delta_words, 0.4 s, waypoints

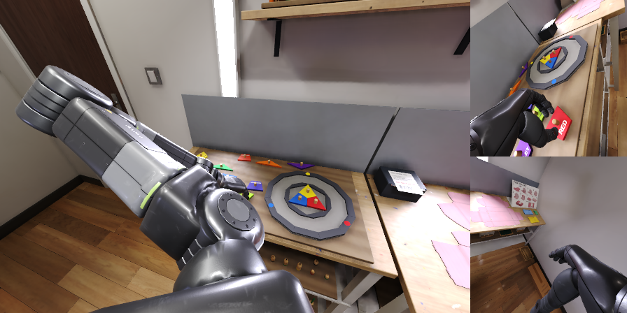R 367 30 -410, 0 100 0, 98 0 19, 96, tips 15 -12 123, 21 106 124, 4 106 125, -13 107 122, -28 104 102. L -20 524 418, 1 100 0, -89 1 -45, 27, tips 15 -26 125, 24 -67 126, 7 -67 126, -10 -40 66, -22 -39 59. Base. Head 79 36. Camera 582, -3 59 81, 100 5 0

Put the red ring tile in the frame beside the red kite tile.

R right 0 tipaway 0 L right 1 down 4 tipaway 0 close 9t500492500i500506500m499506500r500500500l500500500 B500500500
